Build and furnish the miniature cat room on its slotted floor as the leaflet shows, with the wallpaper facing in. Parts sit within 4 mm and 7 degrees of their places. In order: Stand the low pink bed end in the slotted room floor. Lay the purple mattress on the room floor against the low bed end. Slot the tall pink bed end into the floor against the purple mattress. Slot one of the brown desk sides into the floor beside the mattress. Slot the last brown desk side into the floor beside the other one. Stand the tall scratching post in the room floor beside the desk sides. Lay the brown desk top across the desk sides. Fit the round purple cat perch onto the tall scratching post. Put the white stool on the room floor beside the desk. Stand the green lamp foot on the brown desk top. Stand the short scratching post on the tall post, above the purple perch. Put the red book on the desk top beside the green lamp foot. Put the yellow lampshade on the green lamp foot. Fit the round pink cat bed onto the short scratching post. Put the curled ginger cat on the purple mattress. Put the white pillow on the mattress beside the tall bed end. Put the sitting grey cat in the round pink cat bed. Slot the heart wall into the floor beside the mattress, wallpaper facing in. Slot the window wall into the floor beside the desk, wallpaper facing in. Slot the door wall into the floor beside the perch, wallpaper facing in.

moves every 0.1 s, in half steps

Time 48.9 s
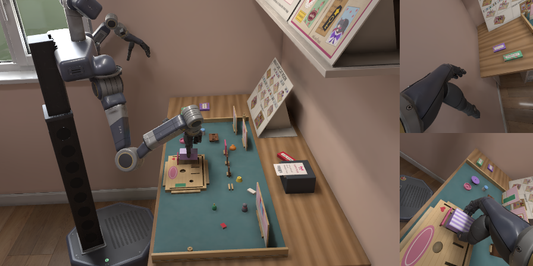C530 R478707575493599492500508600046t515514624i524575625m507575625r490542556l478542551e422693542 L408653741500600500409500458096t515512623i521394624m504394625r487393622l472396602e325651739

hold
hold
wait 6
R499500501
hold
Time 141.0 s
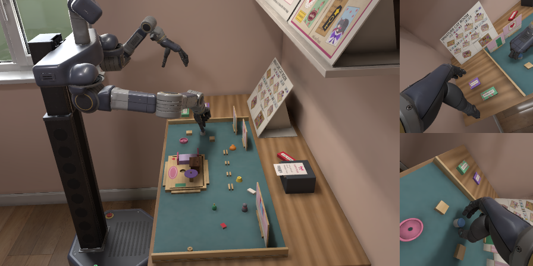C530 R493712637521598501499500600036t515521625i524572625m507572625r490540566l478539559e465636540 L461653700500600499400500498096t515512623i521394624m504394625r487393622l472396602e383651731

R497520497
R499508499
hold
hold
Rt500505500i500495500m500495500
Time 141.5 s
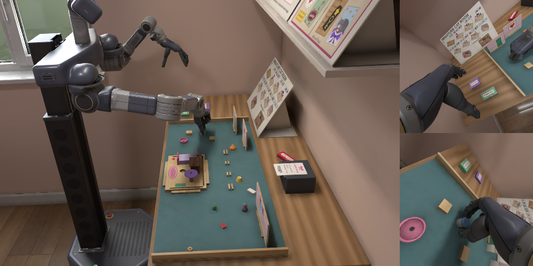C530 R493716637521598500499500600036t515521625i524572625m507572625r490540566l478539559e465638540 L461653700500600499400500498096t515512623i521394624m504394625r487393622l472396602e383651731

Rt500506500
Rt500506500i500495500m500494500
Rt500505500i500494500m500494500
Rt500505500i500495500m500494500
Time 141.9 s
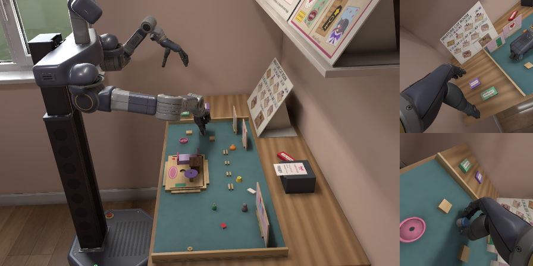C530 R493716637521598501499500600025t515527625i524567626m507567626r490540566l478539559e465638540 L461653700500600499400500498096t515512623i521394624m504394625r487393622l472396602e383651731

Rt500505500i500494500m500494500
Rt500500499i500494500m500499500
Rt500505498i500498499m500498498r500500499
Rt501510497i499497498m499496497r500500497l501501498
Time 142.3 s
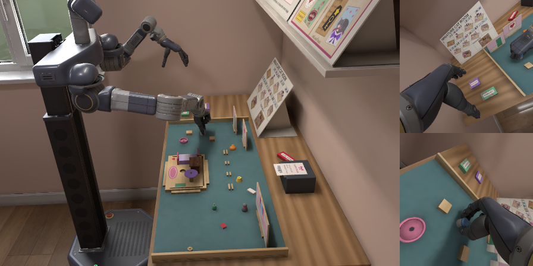C530 R493716637521598501499500600020t515528625i524561626m507563626r490540566l478539559e465638540 L461653700500600499400500498096t515512623i521394624m504394625r487393622l472396602e383651731

Ri499499499m499496499
Rt501509498i499497499r500500497l501501497
R497492497m500496499r500500497
R497484497t500507499r500500497l500500498
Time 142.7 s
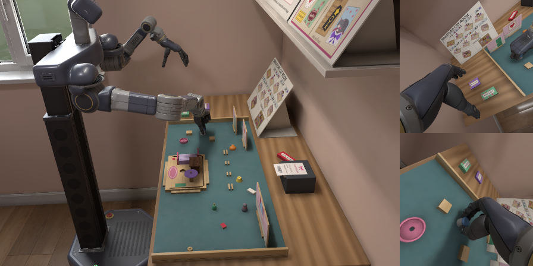C530 R493715637521598501499500600018t515530624i524563625m506563626r490540562l479540556e465638540 L461653700500600499400500498096t515512623i521394624m504394625r487393622l472396602e383651731

R499474499r500500497l500500498e501482499
R499470499e501480499
R499472499r500501497l500501498e500486497
R497478497e501488501
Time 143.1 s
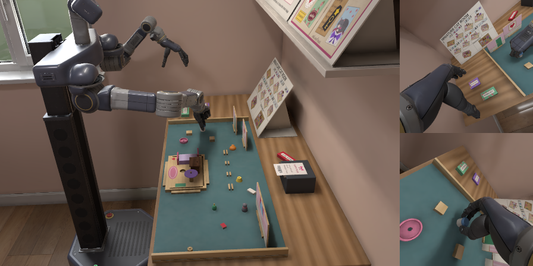C530 R493710637521598501499500600018t515530625i524563625m506563626r490540559l479540554e465634540 L461653700500600499400500498096t515512623i521394624m504394625r487393622l472396602e383651731

R497488497
hold
Rr499501499l500500499
hold
R497498497
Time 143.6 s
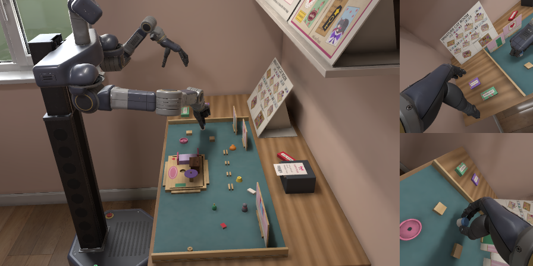C530 R493708637521598501499500600018t515530625i524563625m506563626r490542558l478541553e465633539 L461653700500600499400500498096t515512623i521394624m504394625r487393622l472396602e383651731

R495498486
R489496469497500500500
R483494444496500501500
R476490423494500503500e483482439
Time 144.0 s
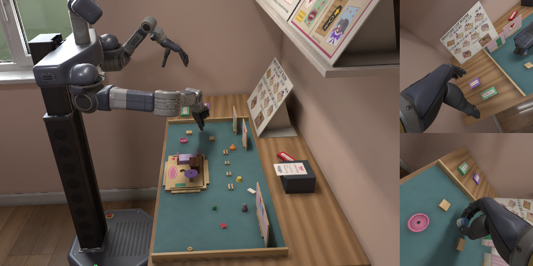C530 R491708630520598499499501600018t515530625i524563625m506563626r490542557l478541552e464632534 L461653700500600499400500498096t515512623i521394624m504394625r487393622l472396602e383651731

R471490409494500503500e473476429 Le503500500
R468490403493500501500e468476426
R468490400491500503500e461480424
R470490402493500504500e455482424
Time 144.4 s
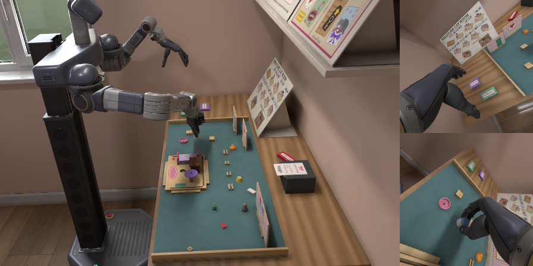C530 R485706610519598494499506600018t515530625i524563625m506563626r490542557l478541552e456626517 L461653700500600499400500498096t515512623i521394624m504394625r487393622l472396602e384651732

R470492402493500504500e449484427
R471490400491500503500e444482429
R468490400493500504500e437486431
R470490402493502504500e434486436
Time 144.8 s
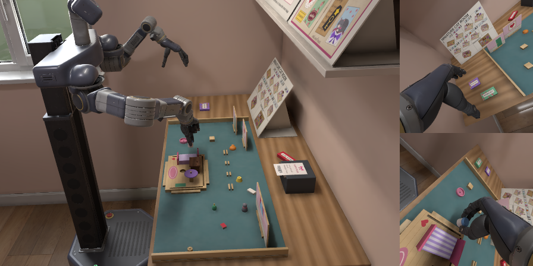C530 R479704588517598489499511599018t515530625i524563625m506563626r490542557l478541552e444622501 L461653700500600499400500498096t515512623i521394624m504394625r487393622l472396602e384651732

R470492402491502503500e428488439
R470494402491500503500e426488449
R472500405493500504500e429496457
R478510413494500503500e433504462
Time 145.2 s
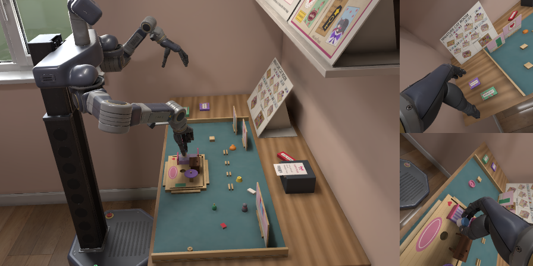C530 R472703566515597484500516599018t515530625i524563625m506563626r490542557l478541552e427620489 L461653700500600499400500498096t515512623i521394624m504394625r487393622l472396602e384652732

R489520439496500501500e458510476
R495528463e483514491
R500524483
R502514496499500501500
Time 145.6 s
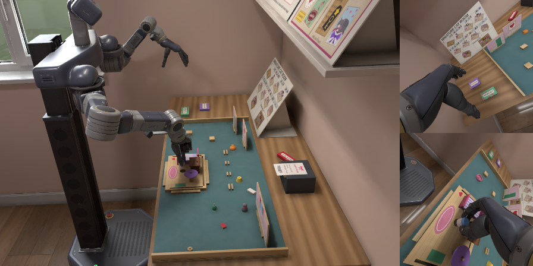C530 R471708557515597482500518598018t515530625i524563625m506563626r490542557l478541552e421623486 L461653700500600500400500498096t515512623i521394624m504394625r487393622l472396602e384651732

hold
hold
R499498499
hold
hold
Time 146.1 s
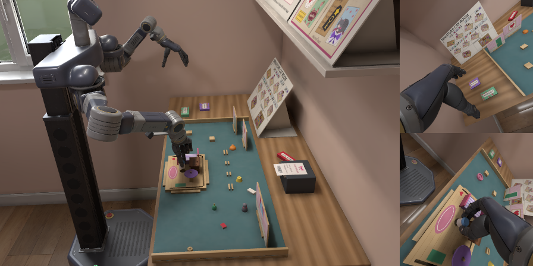C530 R471708557514597482500519598018t515530625i524563625m506563626r490542557l478541552e422623486 L461653700500600500400500498096t515512623i521394624m504394625r487393622l472396602e384651732

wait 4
R499500501
hold
hold
hold
R499506499
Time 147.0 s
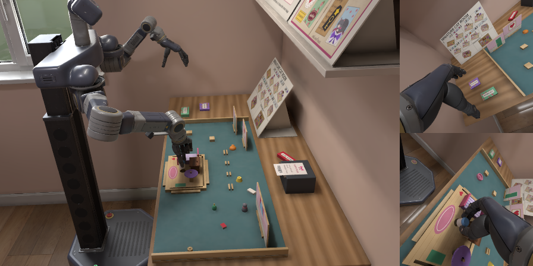C530 R471708557514597482500519598018t515530625i524563625m506563626r490542557l478541552e422624486 L461653700500600500400500498096t515512623i521394624m504394625r487393622l472396602e384651732

R499512499499500499500
R499512499
R497510500
R497510500
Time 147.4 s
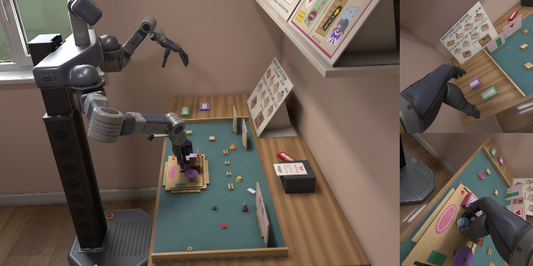C530 R471711557514597481500519598018t515530625i524563625m506563626r490542557l478541552e423625486 L461653700500600500400500498096t515512623i521394624m504394625r487393622l472396602e384651732

R497508500
R499504501
R498502504
R497502503503502500500
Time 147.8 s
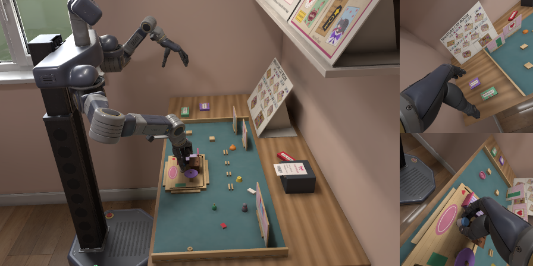C530 R471712557514597481500519598018t515530625i524563625m506563626r490542557l478541552e423626487 L461653700500600500400500498096t515512623i521394624m504394625r487393622l472396602e384651732

R497502500506502500500
R499502496511500500500
R497502494516498499500
R497504494516500499500
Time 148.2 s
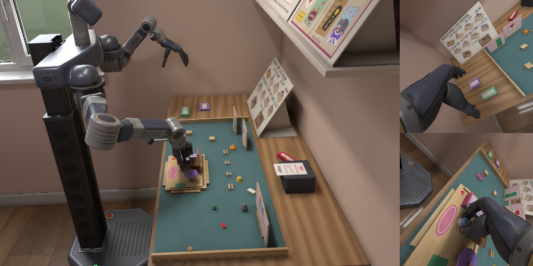C530 R471713557515598488500512599018t514530625i524562625m506562626r490542557l478541552e419631485 L461653700500600500400500498096t515512623i521394624m504394625r487393622l472396602e384651732

R497506494514500500500e475526491
R499504496510500502500
R499504496506500500500
R499504499
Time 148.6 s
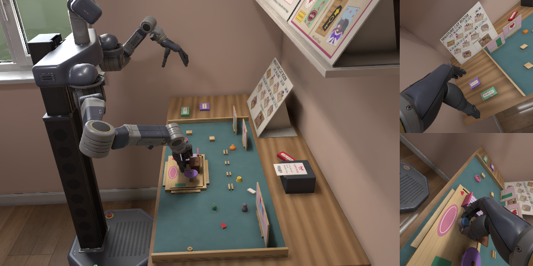C530 R471714557514599496500504600018t514530625i524562625m506562625r490542557l478541552e415635483 L461653700500600499400500498096t515512623i521394624m504394625r487393622l472396602e384651731

R499504499
hold
R499500499
hold
hold
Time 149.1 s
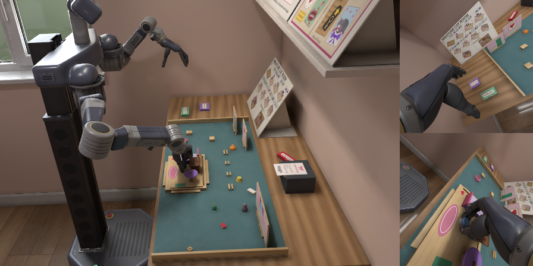C530 R471715557514599496500504600018t514530625i524562625m506562625r490542557l478541552e415636483 L461653700500600500400500498096t515512623i521394624m504394625r487393622l472396602e384651731

Rt500504499i500498500m500498500
Rt499500500i500499500m500499500
Rt500498500i500502500m500501500
Rt500497500i500503500m500503500
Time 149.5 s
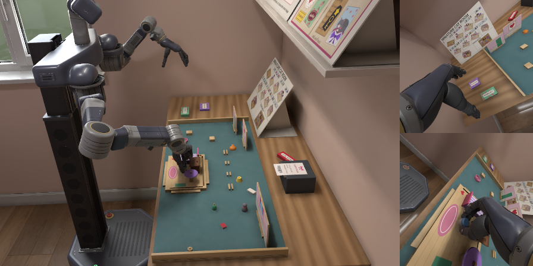C530 R471715556514599496500504600021t514528625i524563625m506563626r490542557l478541552e415636483 L461653700500600500400500498096t515512623i521394624m504394625r487393622l472396602e384651731

Rt500497500i500505500m500504500
Rt501495499i500508500m500507499r500500502l500500502
Ri500509500l500500503
Rt501498500i500509501r500499506l500500503
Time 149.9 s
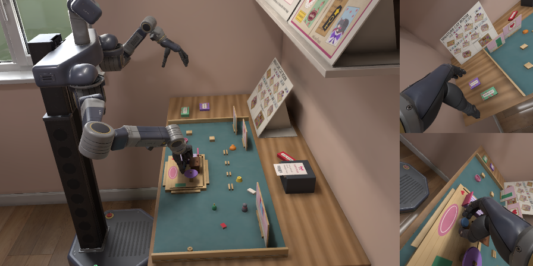C530 R471715556514599496500504600032t515523624i523570625m506570625r490542559l478541554e415636483 L461653700500600500400500498096t515512623i521394624m504394625r487393622l472396602e384651731

Rm500501500l501498504
Rr500500503
R497494500i501504501r500500502l501499503
R499484501i501504500r500500502
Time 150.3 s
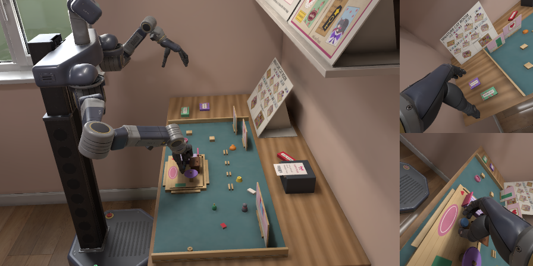C530 R471714556514599496500504600035t515523625i524574626m506571625r490541564l479539558e414635483 L461653700500600500400500498096t515512623i521394624m504394625r487393622l472396602e384651731

R499474501i500499500
R497468500i500496499l500500501
R497462497i500496500r500499501
R499456496501502501500e493474496
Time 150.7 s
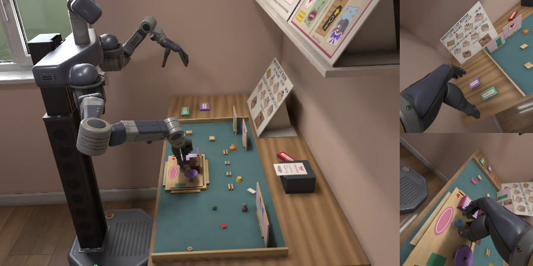C530 R471706556514599496500504600033t515523625i524571625m506571625r490540566l478539559e413632483 L461653700500600500400500498096t515512623i521394624m504394625r487393622l472396602e384651731

R505454479503508503500e485474495 Le499500501
R521456452503514503500e475484494
R536468430504518504500e475494494
R543484418504522504500
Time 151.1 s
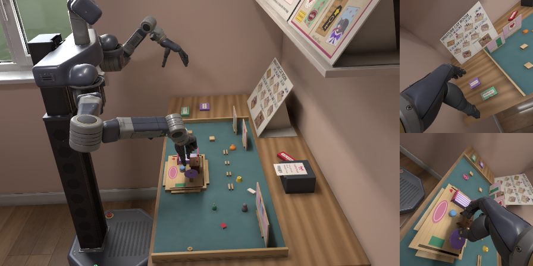C530 R477698545511599498511501599033t515523625i524571626m506571625r490540566l478539560e408628481 L461653700500600500400500498096t515512623i521394624m504394625r487393622l472396602e383651732

R546498412503522506500
R547504411503522506500e500514500
R547508413503522506500e507512502
R547508413503522506500e514510503
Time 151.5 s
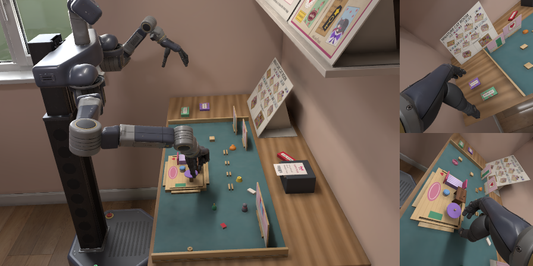C530 R487700526506600499528500596033t515523625i524571626m506571625r490540566l478539560e407631481 L461653700500600500400500498096t515512623i521394624m504394625r487393622l472396602e383651732

R547510413503522506500e525514506
R547510413503522506500e530514508
R546516418500522506500e535516511
R541524425498520504500e536520512
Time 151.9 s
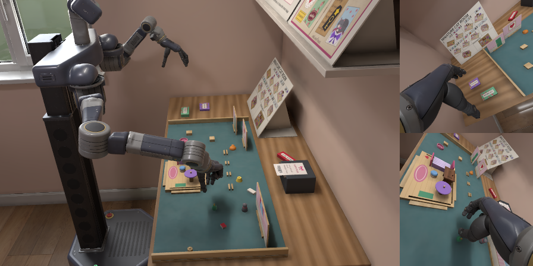C530 R498703507501600500543499590033t515523625i524571626m506571625r490540566l478539560e413635483 L461652700500600500400500498096t515512623i521394624m504394625r487393622l472396602e383651731

R531530440500516503500e531522512
R519534462e527522511
R509526483499504501500
R502516496
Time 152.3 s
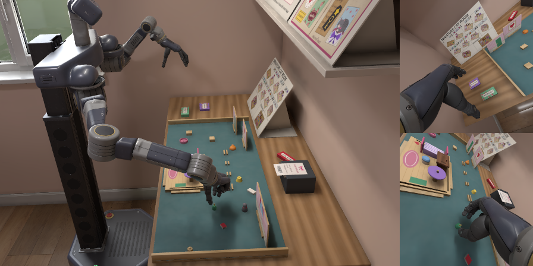C530 R502709500500600500548500587033t515523625i524571626m506571625r490540566l478539560e419639485 L461653700500600500400500498096t515512623i521394624m504394625r487393622l472396602e384651732

R499506499
hold
hold
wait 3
R499510499
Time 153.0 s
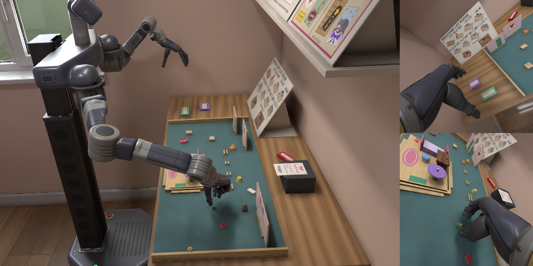C530 R502710500500600500549500587033t515523625i524571626m506571625r490540566l478539560e419639485 L461653700500600500400500498096t515512623i521394624m504394625r487393622l472396602e384651732

R499522496
R499530499501500499500
R499532499
R499528499
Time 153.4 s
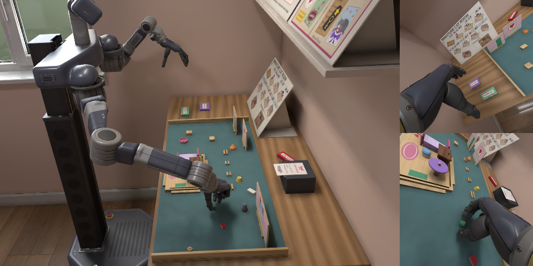C530 R502716500500600501549499587033t515523625i524571626m506571625r490540566l478539560e419644486 L461653700500600500400500498096t515512623i521394624m504394625r487393622l472396602e384651732

R499518501
R499508501
R497502500
hold
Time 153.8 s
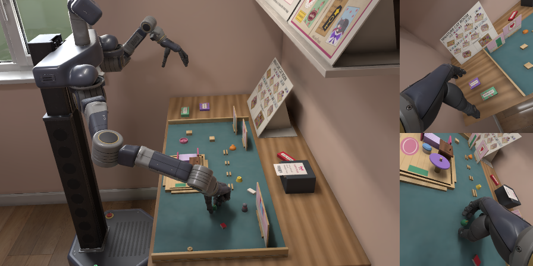C530 R502719500500600500549500587032t515523625i524571626m506571625r490540566l478539560e420645487 L461653700500600500400500498096t515512623i521394624m504394625r487393622l472396602e384651732

hold
Rt500506500i500494500m500496501
hold
Ri500494500m500495500
Rt500506500i500494500m500494500
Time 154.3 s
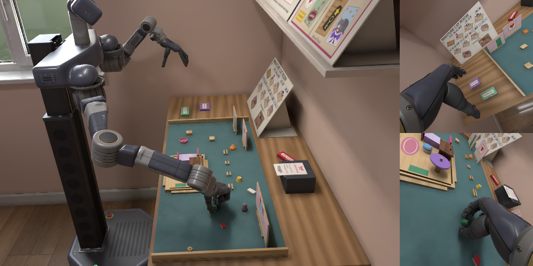C530 R502719499500600500549500587023t515527625i524564626m506566626r490540566l478539560e420645487 L461653700500600500400500498096t515512623i521394624m504394625r487393622l472396602e384651732

Rt500506500i500494500m500494500
Rt500506500i500494500m500494500
Rt500508499i500494499m500494499
Rt500508499i500494499m500494499
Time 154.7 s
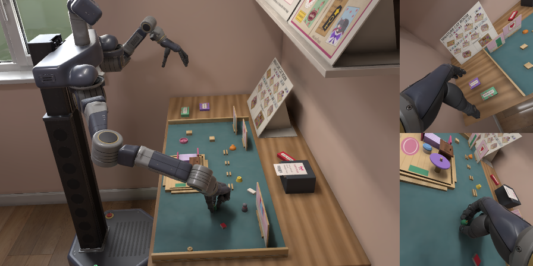C530 R502718499500600500549500587012t515532625i524557625m506559626r490540566l478539560e420645487 L461653700500600500400500498096t515512623i521394624m504394625r487393622l472396602e384651732

Rt500503499i500494500m500499500
Rt500506498i499499500m500499499
Rt501509497i499499499m500497498r500500498l501500498
Rr500500497
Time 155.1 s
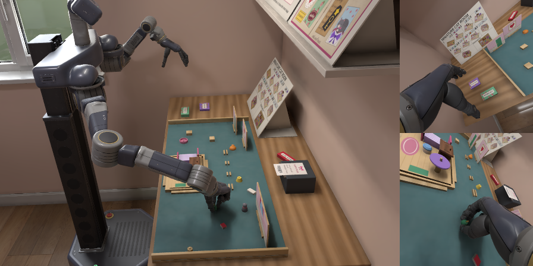C530 R502719499500600500549500587010t515533625i524557626m506559625r490540565l479539559e420645487 L461653700500600500400500498096t515512623i521394624m504394625r487393622l472396602e384651732

R499496501t501509498i499497499m500496499l501500497
R499490501i499496499r500500497
R500480500m500495498r500500497l500500498
R497470500e499478496
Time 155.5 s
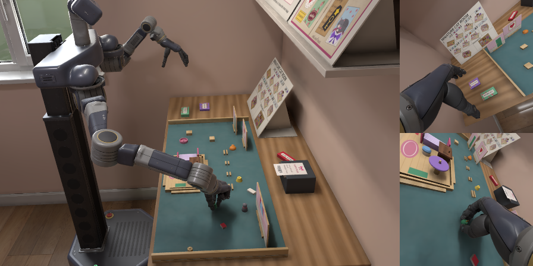C530 R502716500500600500549500587010t515534625i524557626m507559626r490540561l479539556e420645486 L461653700500600500400500498096t515512623i521394624m504394625r487393622l472396602e384651732

R497470500t500507499r500501498l500501498
R497474500
R499482501i499497499
Rt501508498r500501499
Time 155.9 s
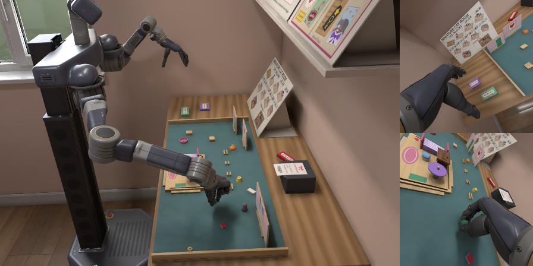C530 R502711500500600500549500587010t515533626i524556626m507559625r490541560l478540554e419641485 L461653700500600500400500498096t515512623i521394624m504394625r487393622l472396602e383651732

hold
hold
R495494513
R491490528t500507498m499496499
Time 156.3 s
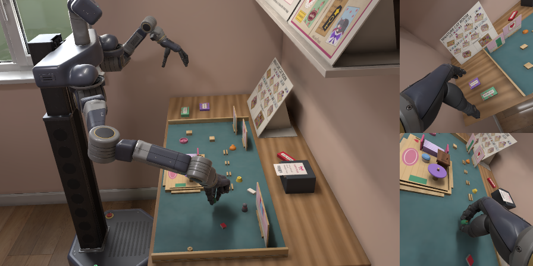C530 R501711502500600501549500587010t515533625i524557626m507559625r490541560l478540554e418641485 L461653700500600500400500498096t515512623i521394624m504394625r487393622l472396602e383651732

R485484551r500500501
R480478569497500500500e483474491
R477474583e483464491
R472472590e492466494
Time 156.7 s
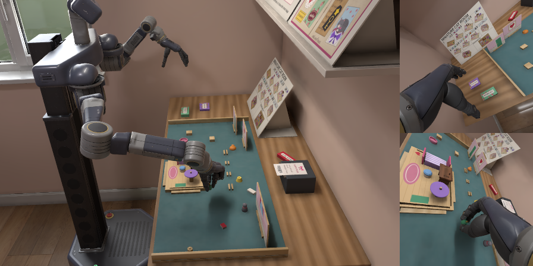C530 R497706517500600499549501587010t515533625i524557626m506559626r490541560l478540554e414635483 L461653700500600500400500498096t515512623i521394624m504394625r487393622l472396602e383651731

R472472593e493468496
R474470591500500500500
R472472593499500501500
R475472593e518458507
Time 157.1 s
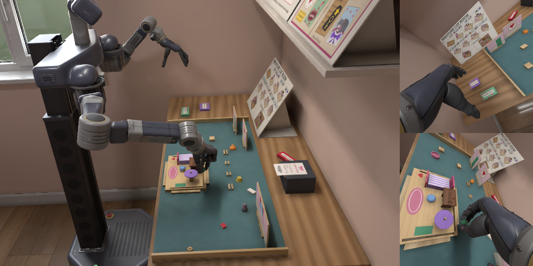C530 R492700537499600498549502587010t515533625i524557626m506559626r490541560l478540554e414628483 L461652700500600500400500498096t515512623i521394624m504394625r487393622l472396602e384651732

R475478590e525456512
R475482581
R482492562500500500500
R488500542
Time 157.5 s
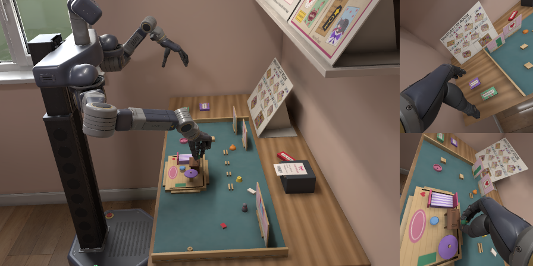C530 R488697553499600497549503587010t515533625i524557626m506559626r490541560l478540554e419620486 L461653700500600500400500498096t515512623i521394624m504394625r487393622l472396602e384651732

R492506521
R496506507
R497504500
hold
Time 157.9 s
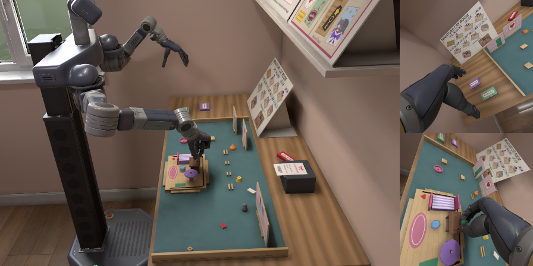C530 R487699555499600498549502587010t515533625i524557626m506559626r490541560l478540554e421620486 L461653700500600500400500498096t515512623i521394624m504394625r487393622l472396602e384651732

hold
hold
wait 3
R494508500
R494514500
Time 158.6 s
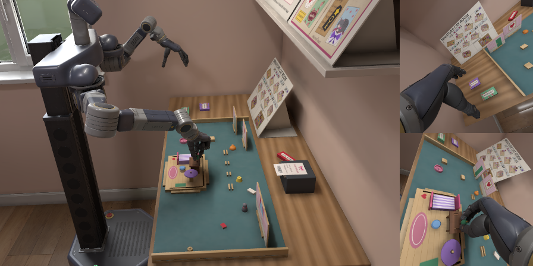C530 R487700555499600498549502587010t515533625i524557626m506559626r490541560l478540554e420620486 L461653700500600500400500498096t515512623i521394624m504394625r487393622l472396602e383651732

R496514498
R499512499
R500508500
R500504500
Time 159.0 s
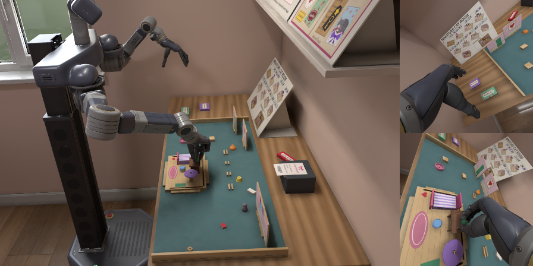C530 R487702555499600498549502587010t515533625i524557626m506559626r490541560l478540554e421622486 L461653700500600500400500498096t515512623i521394624m504394625r487393622l472396602e383651732

R500502500
R497504500t499506498l500500501
R497506500
R497506500
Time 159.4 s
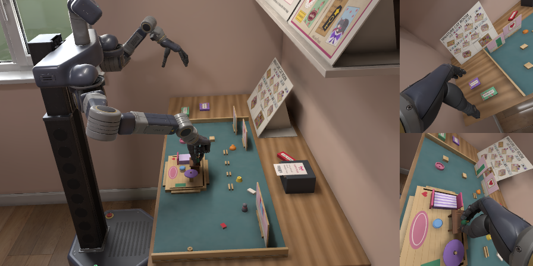C530 R487703555499600498549502587010t514533625i524556626m506559626r490541561l478540555e421623486 L461653700500600500400500498096t515512623i521394624m504394625r487393622l472396602e383651732

R499504499
hold
hold
hold
Rt500504499i500499500m500498499
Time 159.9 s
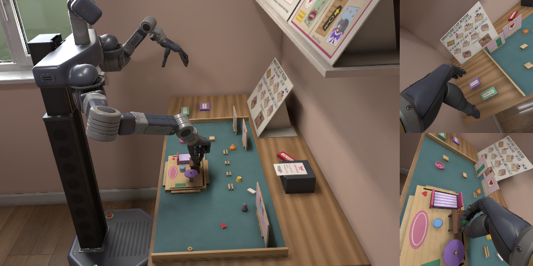C530 R487704555499600498549502587010t514533625i524556626m506559626r490541561l478540555e421623486 L461653700500600500400500498096t515512623i521394624m504394625r487393622l472396602e383651732

Rt500499500i500499500m500499500
Rt500498500i500502500m500502500
Rt500497500i500503500m500503500
Rt500497500i500505500m500505500
